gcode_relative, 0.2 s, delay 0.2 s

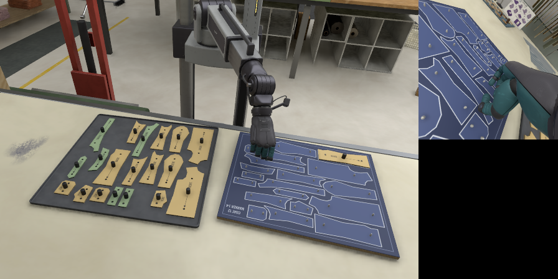R 707 258 44, -2 2 -100, 98 18 -1, 8, tips 17 28 104, 18 67 106, 6 36 87, -9 32 78, -18 32 70. Base. Camera 1451 154 685, -78 -8 -62, -14 99 4

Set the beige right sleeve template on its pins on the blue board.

G91 G1 X12.0 Y-47.5 Z-0.5 A0.0 B0.0 C-7.0 S7.8
